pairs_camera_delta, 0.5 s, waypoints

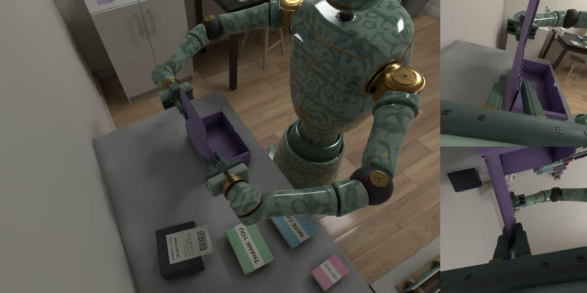R -105 -106 858, 47 71 -52, 88 -40 26, 8. L -25 35 777, -45 -50 74, 88 -40 27, 28. Base. Camera 799, -3 -57 -82

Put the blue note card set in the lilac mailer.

R: position x=+0 y=+0 z=+0 rotation rx=+0.0 ry=+0.1 rz=+0.0 grip=-8 | L: position x=+50 y=+50 z=-40 rotation rx=-6.1 ry=+2.9 rz=-1.8 grip=+5 | base forward=+0 left=+0 turn_left=+0.0
